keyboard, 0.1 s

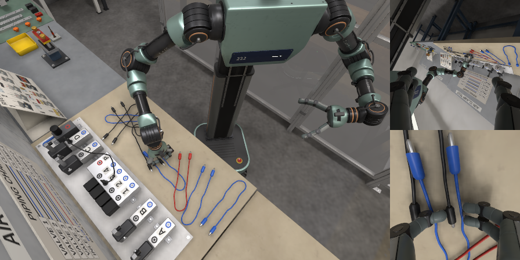R -140 954 395, 7 100 -4, 79 -3 62, 24, tips 0 -21 130, 12 20 131, -12 20 130. L 464 717 485, -93 35 13, 1 36 -93, 126, tips 0 75 145, 12 -74 147, -12 -74 147. Base. Camera 1780, 2 86 51, 100 -2 0

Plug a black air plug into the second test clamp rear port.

R> a1 s1
